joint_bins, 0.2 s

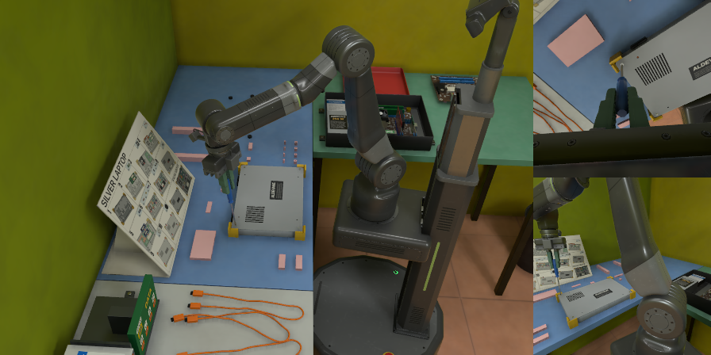R joints -38 28 76 6 81 -126, 461 257 172, -14 3 -99, -31 -95 2, 13. Torso joints 373. Base. Camera 95 1314 1151, 18 -74 -65, -97 -24 0

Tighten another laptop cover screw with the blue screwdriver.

130 128 128 128 128 126 10 128 128 128 128
